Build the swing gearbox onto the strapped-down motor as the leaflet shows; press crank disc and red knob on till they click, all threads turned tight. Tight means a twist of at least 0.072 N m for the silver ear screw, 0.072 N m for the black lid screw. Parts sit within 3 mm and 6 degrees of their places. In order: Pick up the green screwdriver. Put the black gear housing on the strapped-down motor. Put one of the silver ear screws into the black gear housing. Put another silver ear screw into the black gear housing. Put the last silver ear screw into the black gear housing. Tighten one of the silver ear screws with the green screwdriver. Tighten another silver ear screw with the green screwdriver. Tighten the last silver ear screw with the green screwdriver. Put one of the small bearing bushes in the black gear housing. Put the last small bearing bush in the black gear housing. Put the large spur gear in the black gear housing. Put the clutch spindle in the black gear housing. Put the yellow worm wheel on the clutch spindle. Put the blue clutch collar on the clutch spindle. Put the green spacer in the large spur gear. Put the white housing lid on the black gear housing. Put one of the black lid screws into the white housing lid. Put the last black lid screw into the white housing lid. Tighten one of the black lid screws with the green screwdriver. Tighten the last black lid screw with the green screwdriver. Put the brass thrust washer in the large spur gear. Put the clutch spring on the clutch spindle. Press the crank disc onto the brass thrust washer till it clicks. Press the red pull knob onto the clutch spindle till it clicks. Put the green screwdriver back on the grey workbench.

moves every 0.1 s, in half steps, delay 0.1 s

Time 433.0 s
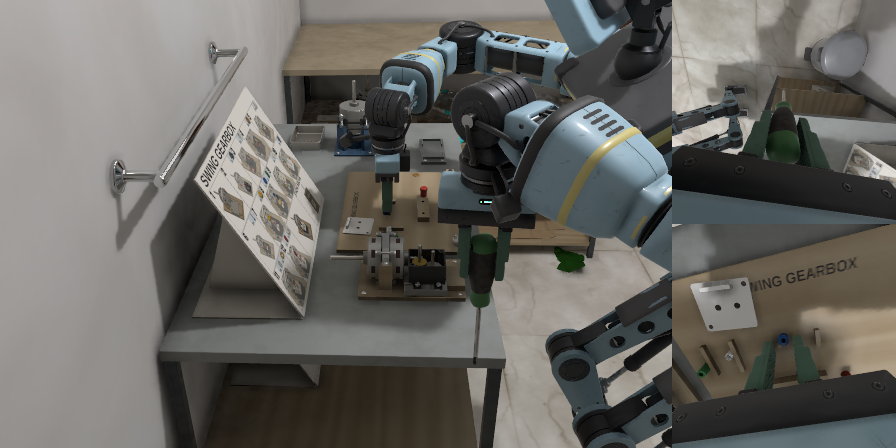C531 R523677558500600500509500600023e569611620 L542625424500600500402500522032e596594373

R500508500
hold
R500500500500500500495
hold
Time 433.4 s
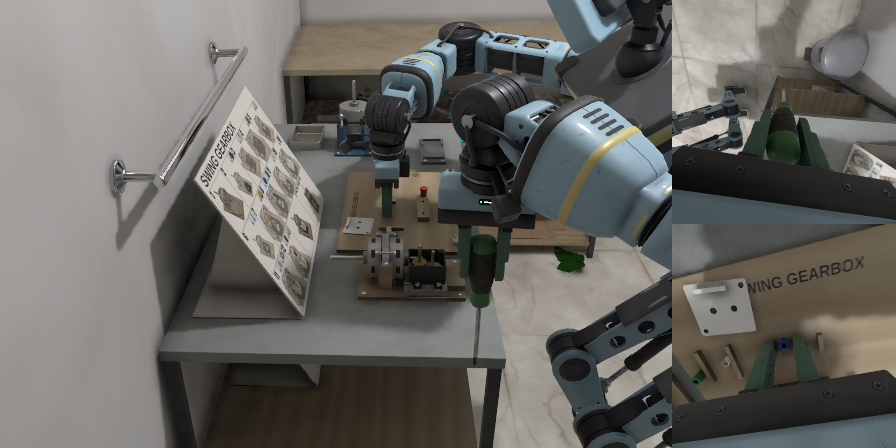C531 R523679558500600500509500600023e569612619 L542625424500600500402500522032e596594373

hold
hold
R500500500500500500495
hold
R501500502500500500495
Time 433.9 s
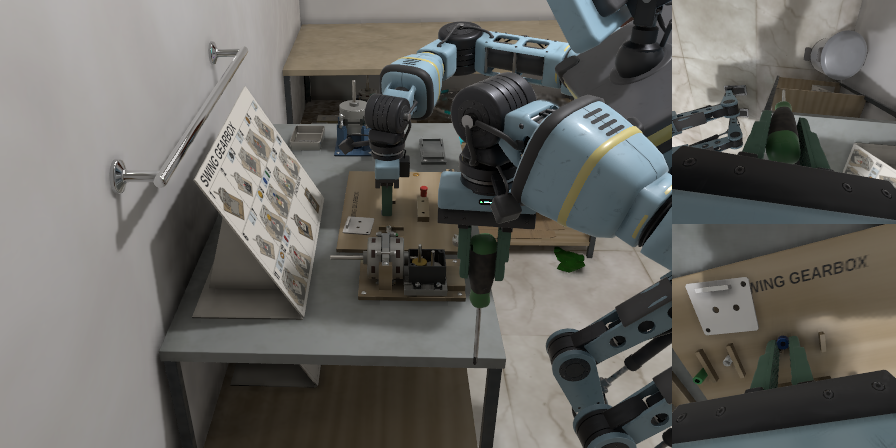C531 R523679558500600500509500600014e569612619 L542625424500600500402500522032e596594373

hold
hold
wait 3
R500474503 Le498508501
R500448497
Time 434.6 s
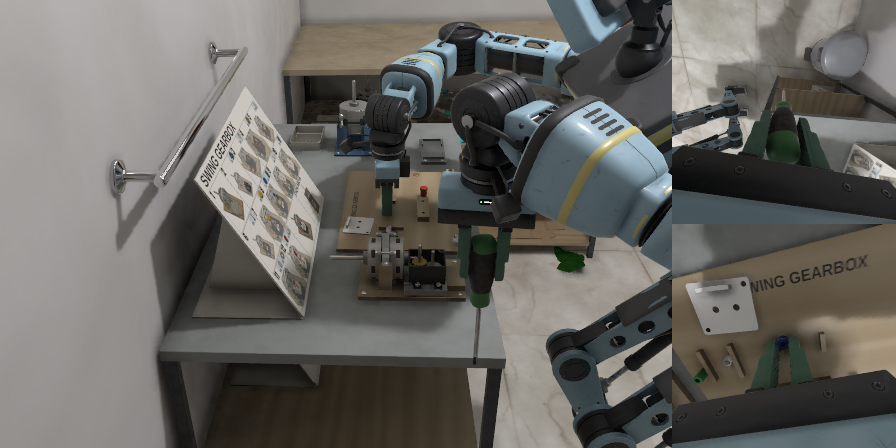C531 R523679558500600500509500600014e569612620 L542625424500600500402500522032e596594373

R507438468
R511442436
R514460415
R514472405
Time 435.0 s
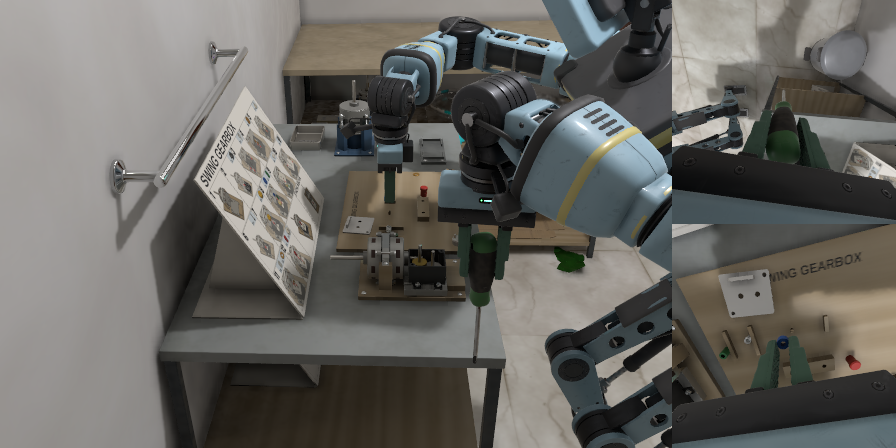C531 R525668551500600500509500600014e567608616 L542625424500600500402500522032e596595373

R514476402e467478428
R517476403
R517478403
R516478401
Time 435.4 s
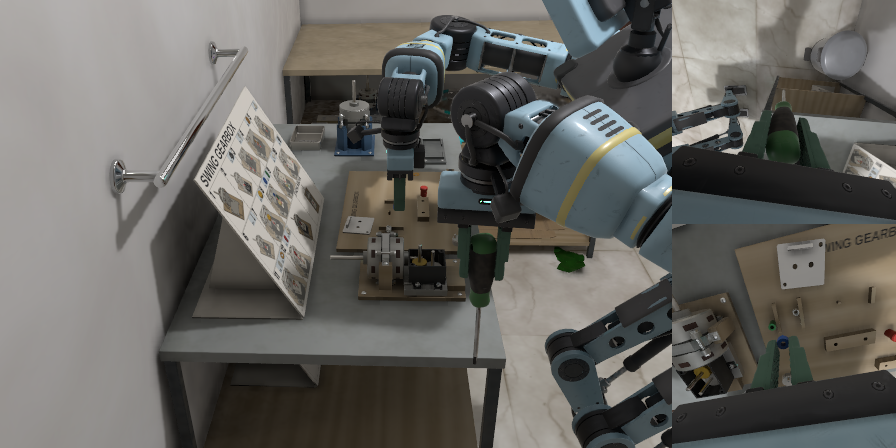C531 R527663533500600500509500600014e559603601 L542625424500600500402500522032e596595373

R516476401
R516476401
R515480406
R515486416
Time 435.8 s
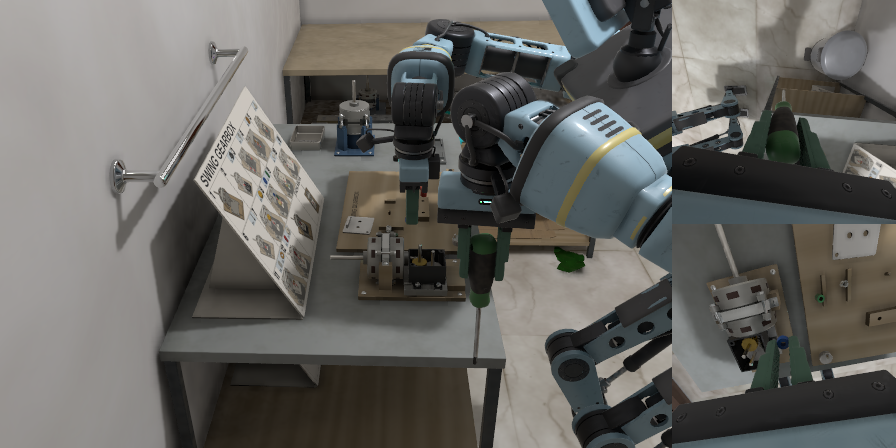C531 R531657509500600500509500600014e555601583 L542625424500600500402500522032e596595373

R510502442
R504518471
R500518490
hold
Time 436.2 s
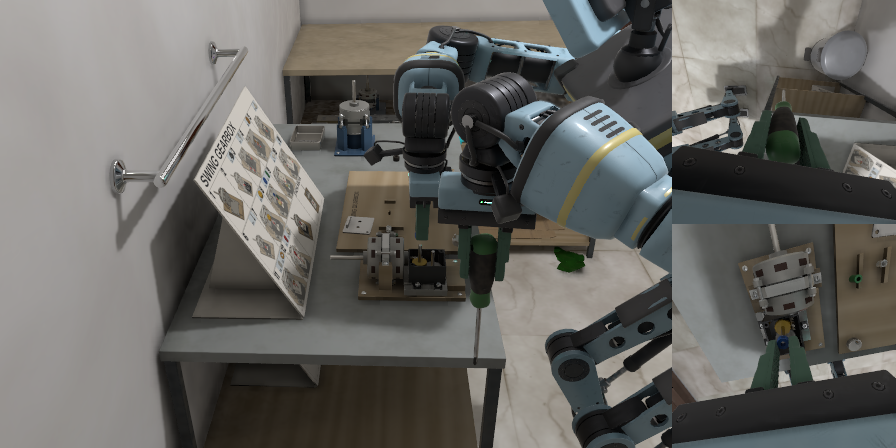C531 R533657496500600500509500600014e554601570 L542625424500600500402500522032e596595373

R500500500
hold
R500500500
R500502500
R500506503
R500508503
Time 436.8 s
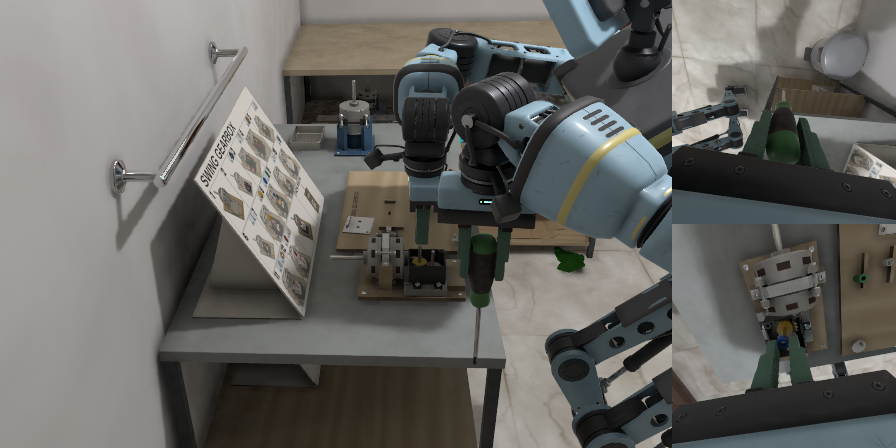C531 R533658495500600500509500600014e554602570 L542625424500600500402500522032e596595373

R500508503
R501508502
R501510502
R500510500
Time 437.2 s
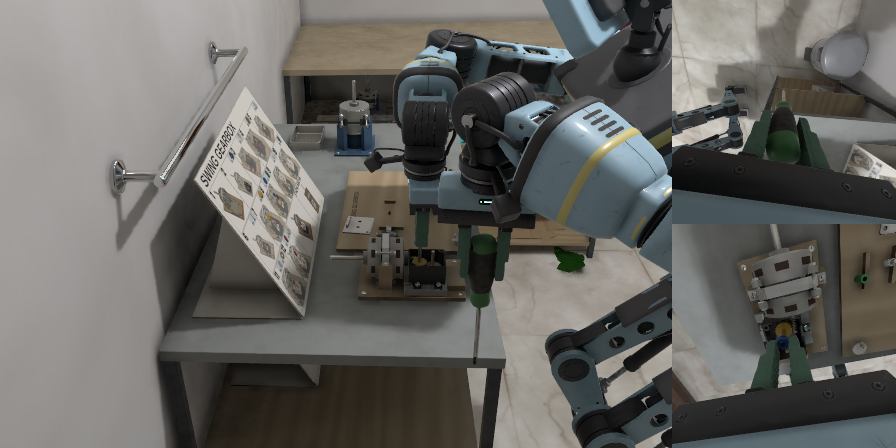C531 R533660496500600500509500600014e554603571 L542625424500600500402500522032e596595373

R500500500
hold
hold
hold
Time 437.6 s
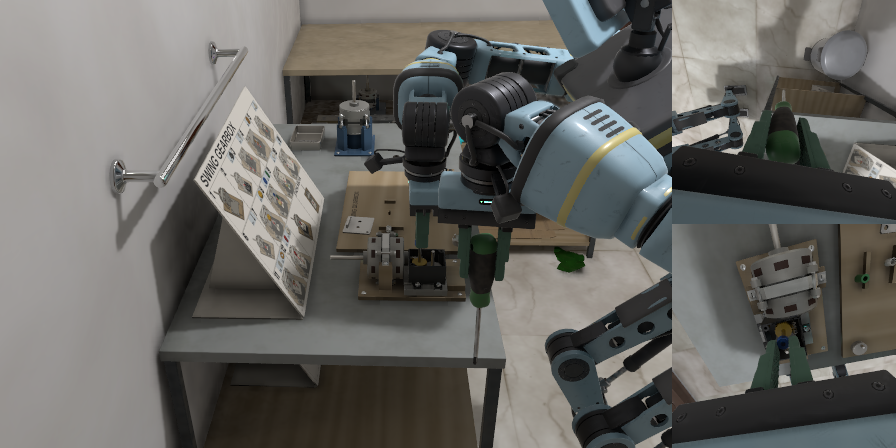C531 R533660496500600500509500600014e554603571 L542625424500600500402500522032e596595373

hold
hold
R499496498
R499492498
hold
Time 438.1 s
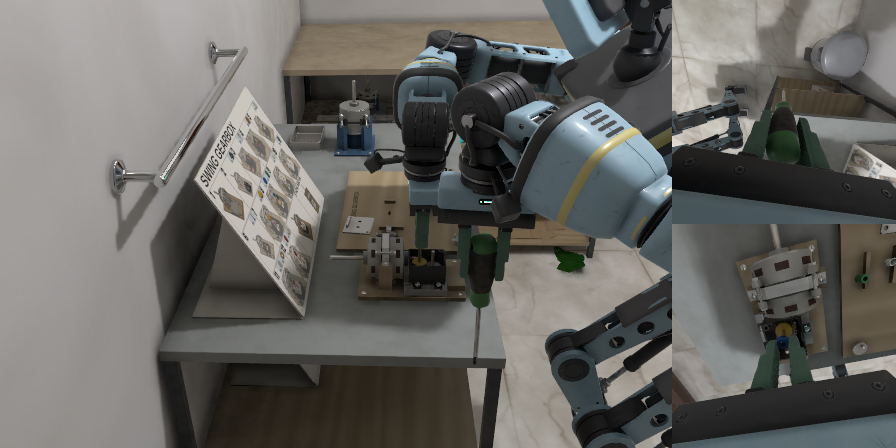C531 R533660496500600500509500600014e554603571 L542625424500600500402500522032e596595373

hold
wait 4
R498502501
R498504501
R500508500
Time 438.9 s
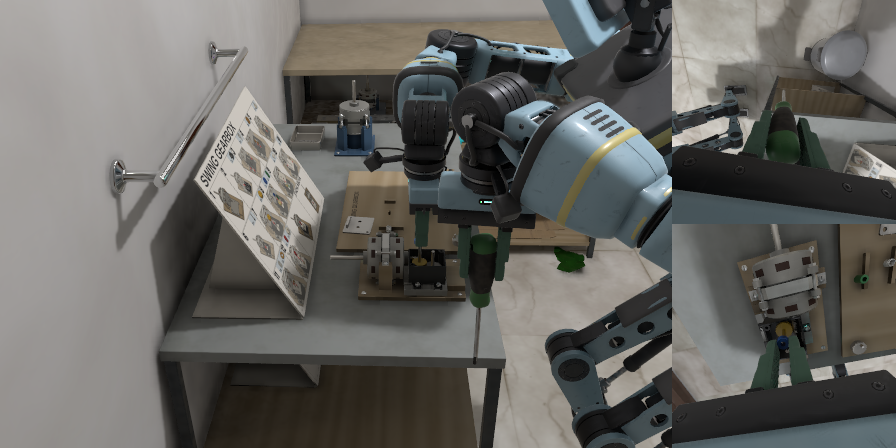C531 R533659496500600500509500600014e554602571 L542625424500600500402500522032e596595373

R500510500
R500512500
R500500500
hold
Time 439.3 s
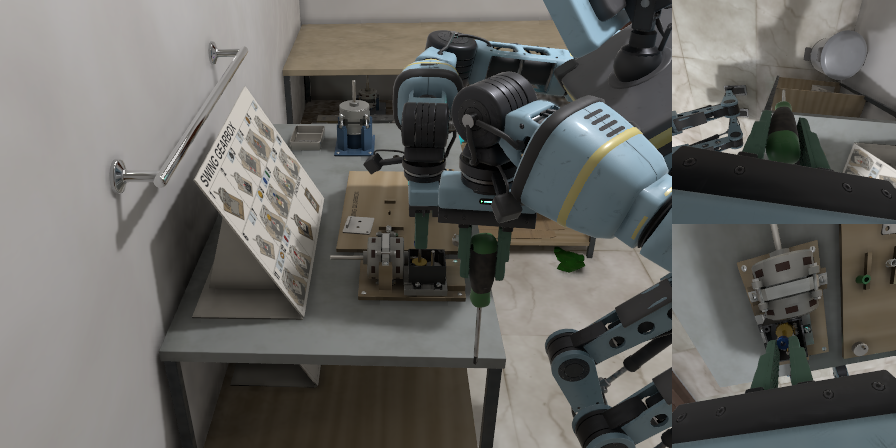C531 R533660496500600500509500600014e554603571 L542625424500600500402500522032e596595373

R500500500500500500504
hold
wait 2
R500494500
R500490497
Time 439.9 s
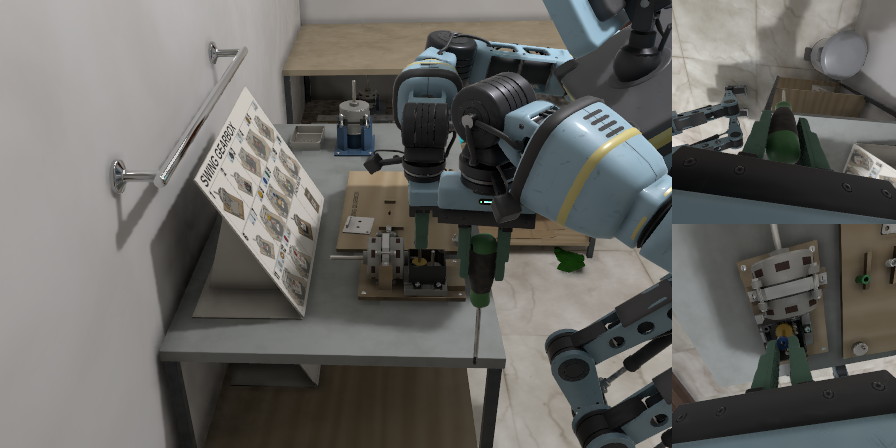C531 R533660496500600500509500600013e554603571 L542625424500600500402500522032e596595373

R500492497
hold
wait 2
R500500503
hold
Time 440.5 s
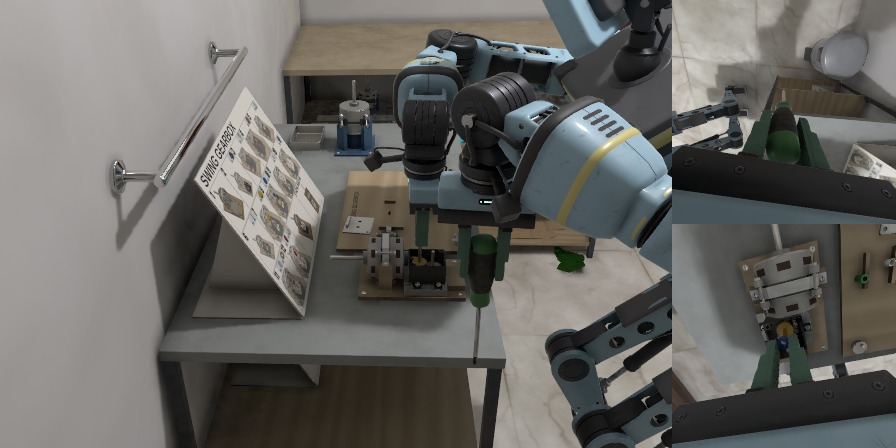C531 R533659495500600500509500600013e554602570 L542625424500600500402500522032e596595373

R500502503
hold
R501506502
R501510502
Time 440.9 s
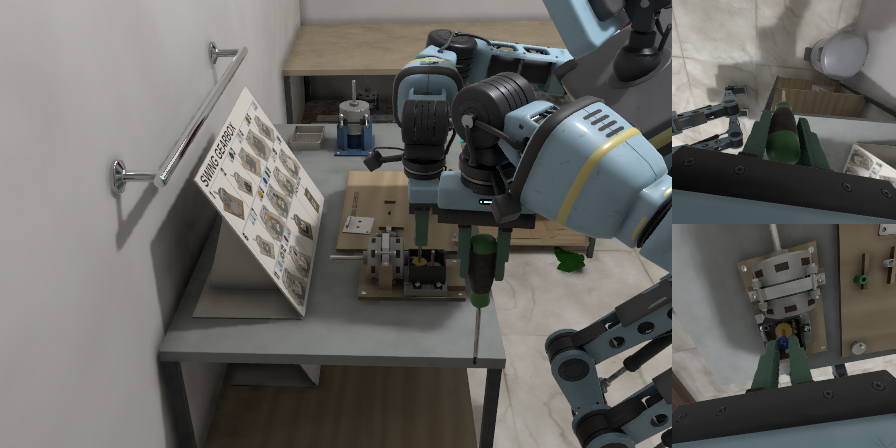C531 R533659496500600500509500600013e554602571 L542625424500600500402500522031e596595373

R500512500
R500512500
R500500500
hold
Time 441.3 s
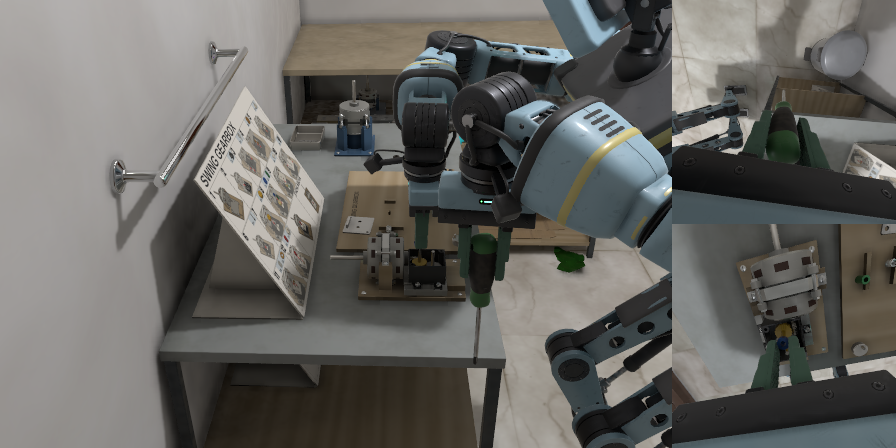C531 R533660496500600500509500600013e554603571 L542625424500600500402500522031e596595373

R500500500
hold
hold
hold
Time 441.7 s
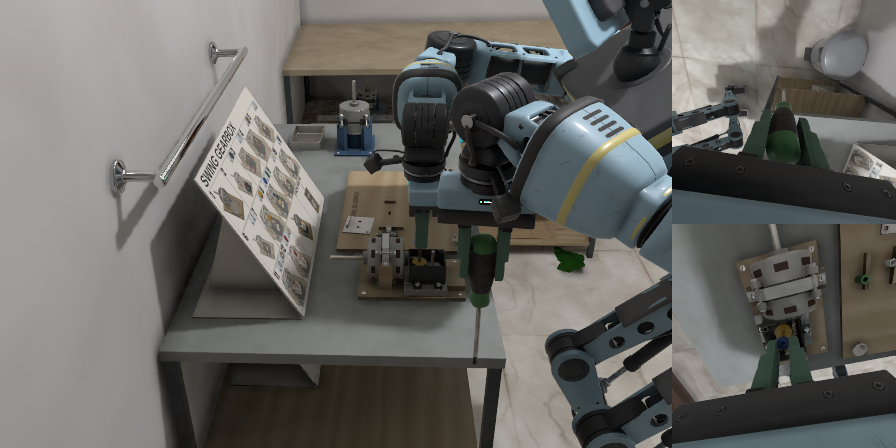C531 R533660496500600500509500600013e554603571 L542625424500600500402500522031e596595373

R499494498
R500490497
R500492497
hold
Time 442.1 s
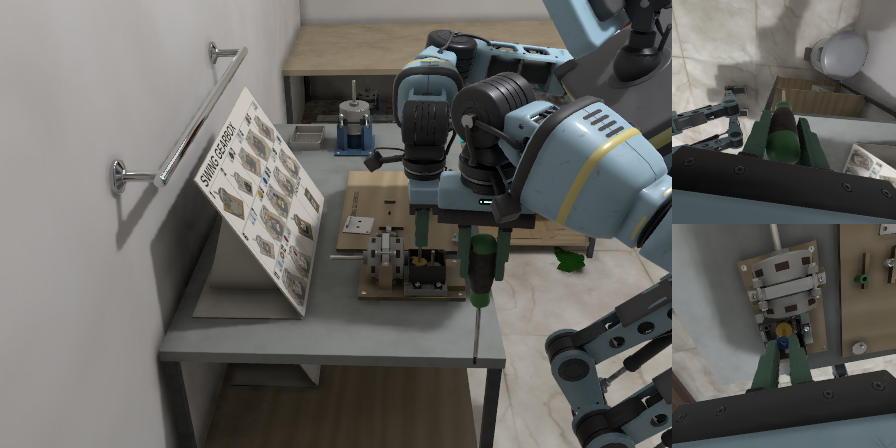C531 R533659496500600500509500600013e554603571 L542625424500600500402500522031e596595373

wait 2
R498500501
hold
R500502503
R500504503
R498506501
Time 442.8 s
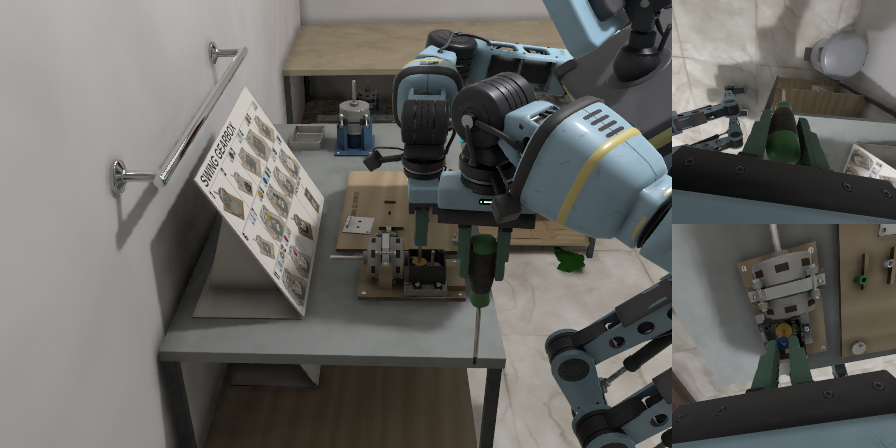C531 R533659496500600500509500600013e554602571 L542625424500600500402500522031e596595373

R500510500
R500512500
R500512500
R500500500
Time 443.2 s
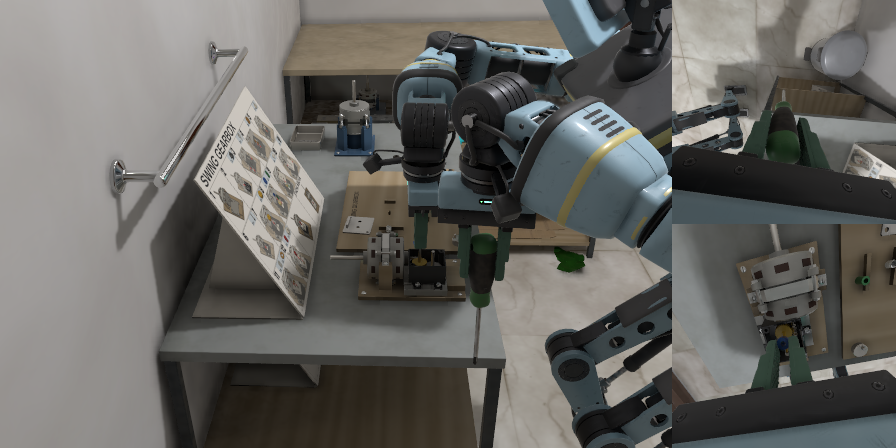C531 R533660496500600500509500600013e554603571 L542625424500600500402500522031e596595373

hold
hold
hold
hold
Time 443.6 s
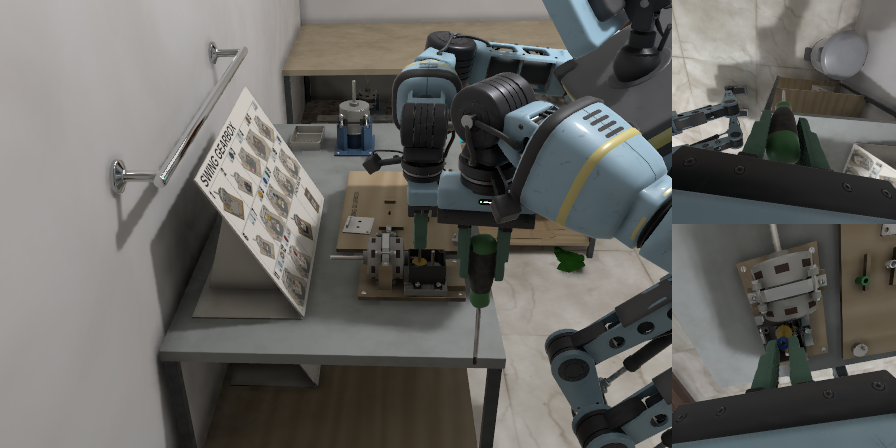C531 R533660496500600500509500600013e554603571 L542625424500600500402500522031e596595373

hold
R502494499
R500490497
R499492498500498500500
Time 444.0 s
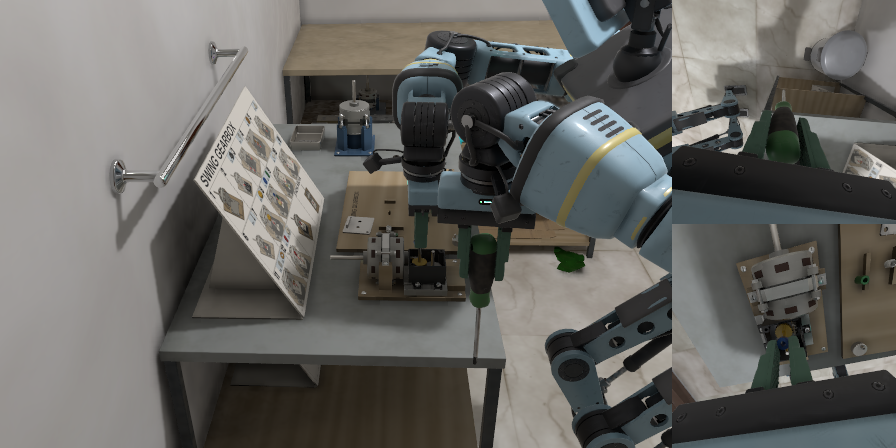C531 R533660496500600500509500600013e554603571 L542625424500600500402500522031e596595373

hold
hold
hold
R503500500
hold
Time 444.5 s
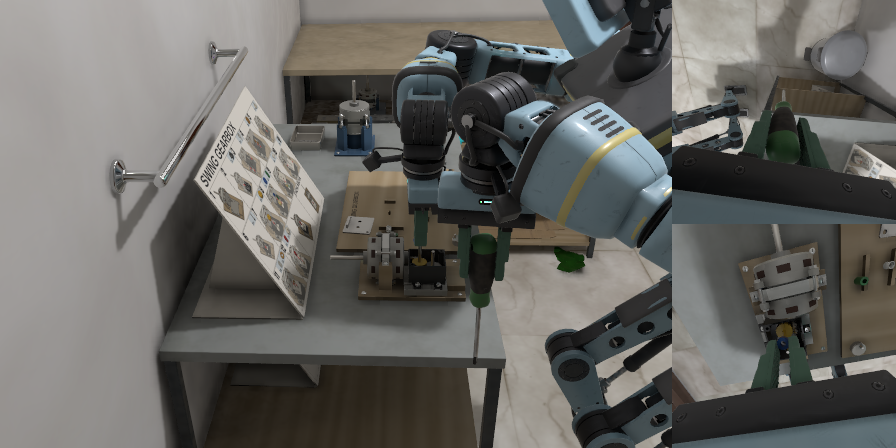C531 R533659496500600500508500600013e554603570 L542625424500600500402500522031e596595373

R503502500
hold
R500506500
R500510500
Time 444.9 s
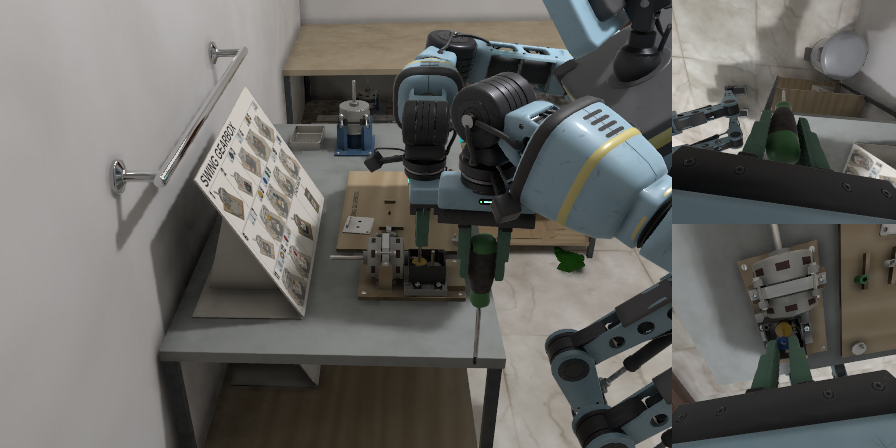C531 R533659496500600500508500600013e554603571 L542625424500600500402500522031e596595373

R500512500
R500512500
R500512500
R502512499
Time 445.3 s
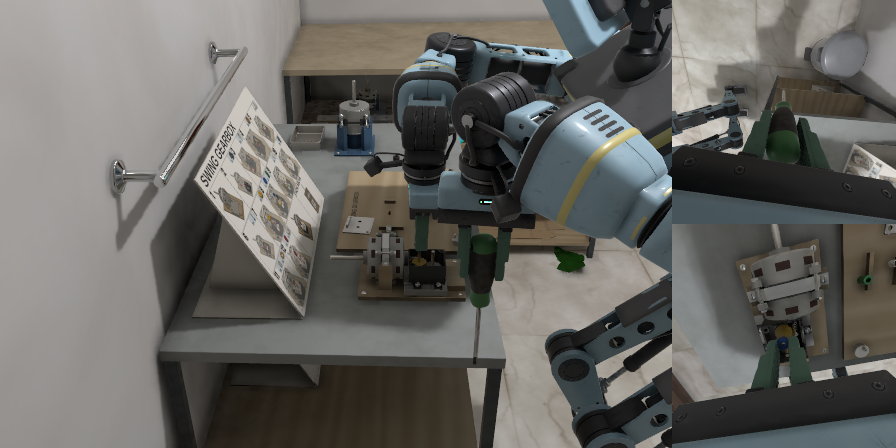C531 R533662496500600500508500600013e554604571 L542625424500600500402500522031e596595373

R500500500
hold
hold
hold
